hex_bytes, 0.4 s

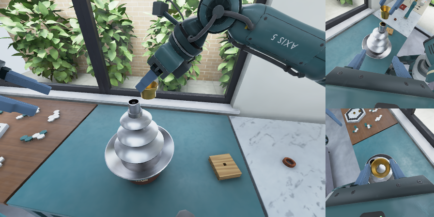R -41 150 327, -63 73 26, 38 0 92, 54. L -267 150 243, 73 63 25, 33 0 -94, 76. Base. Head 8 36. Camera 524, 0 59 81, 100 0 0

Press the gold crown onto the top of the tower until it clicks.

8B56CF94D8008008009888008008008008008004F2800800800800800
